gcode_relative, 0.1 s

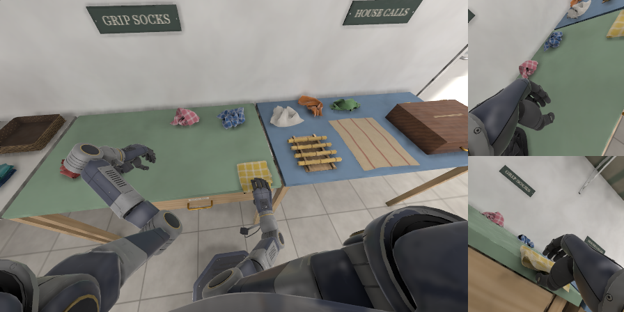R 433 -142 817, 83 3 -56, 56 2 83, 42, tips 15 19 124, 21 76 125, 4 76 125, -13 75 122, -28 78 110. L 532 307 943, 8 -4 -100, -88 47 -9, 21, tips 15 -29 124, 21 -65 125, 4 -65 125, -13 -65 122, -27 -68 109. Base. Camera 108 -8 1493, 61 -7 -79, -12 -99 0

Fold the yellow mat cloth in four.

T1 G91 G1 X-0.1 Y-0.6 Z5.2 A0.0 B0.0 C0.0 S41.7
T2 G91 G1 X0.0 Y0.0 Z0.0 A0.0 B0.0 C0.0 S21.1
